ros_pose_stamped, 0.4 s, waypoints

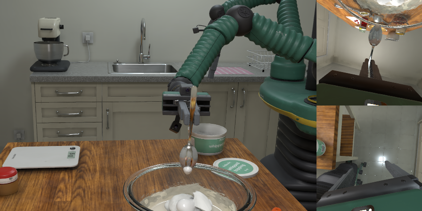R 385 -328 1100, 19 9 -98, 43 -90 0, 110. L 512 592 1167, -3 100 0, -100 -3 0, 8. Base. Camera 585 1380 1401, 0 -97 -26, -100 0 3
right_pose: {position: {x: 0.3853, y: -0.3275, z: 1.1000}, orientation: {x: -0.971, y: -0.217, z: -0.102, w: 0.025}}
right_gripper: {position: 0.1100}
left_pose: {position: {x: 0.5124, y: 0.5915, z: 1.1670}, orientation: {x: -0.510, y: 0.491, z: 0.507, w: 0.492}}
left_gripper: {position: 0.0084}
base: {forward: 0.0000, left: 0.0000, turn_left: 0.000}

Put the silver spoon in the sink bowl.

right_pose: {position: {x: 0.3854, y: -0.3276, z: 1.0999}, orientation: {x: -0.971, y: -0.217, z: -0.102, w: 0.025}}
left_pose: {position: {x: 0.5128, y: 0.5911, z: 1.2067}, orientation: {x: -0.509, y: 0.491, z: 0.507, w: 0.492}}
left_gripper: {position: 0.0000}
base: {forward: 0.0001, left: 0.0001, turn_left: 0.000}
